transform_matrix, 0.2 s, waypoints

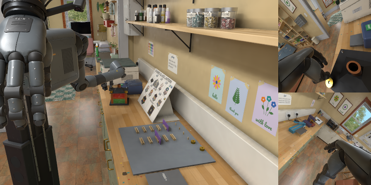R 478 -499 530, -1 0 -100, 50 -87 -1, 96, tips 17 -13 122, 29 106 123, 6 107 125, -18 107 121. L -31 718 124, 0 0 -100, 97 -26 0, 22, tips 17 -29 123, 25 -68 124, 6 -68 125, -13 -40 67. Base. Camera 740 -763 660, -31 89 -32, 94 33 0
right matrix: 0.865 0.501 -0.009 0.478 0.501 -0.865 0.001 -0.499 -0.007 -0.005 -1.000 0.530; gripper: 0.096; thumb: 0.017 -0.013 0.122; index: 0.029 0.106 0.123; middle: 0.006 0.107 0.125; ring: -0.018 0.107 0.121
left matrix: 0.257 0.966 0.001 -0.031 0.966 -0.257 0.002 0.718 0.003 0.001 -1.000 0.124; gripper: 0.022; thumb: 0.017 -0.029 0.123; index: 0.025 -0.068 0.124; middle: 0.006 -0.068 0.125; ring: -0.013 -0.040 0.067
base: 0.000 0.000 0.000

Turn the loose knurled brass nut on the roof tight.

right matrix: 0.865 0.502 -0.006 0.479 0.502 -0.865 0.001 -0.500 -0.005 -0.004 -1.000 0.530
left matrix: 0.263 0.965 -0.006 -0.018 0.965 -0.263 0.003 0.723 0.002 -0.006 -1.000 0.125; gripper: 0.025; thumb: 0.017 -0.026 0.124; index: 0.025 -0.068 0.125; ring: -0.013 -0.040 0.066
base: 0.000 0.000 -0.001
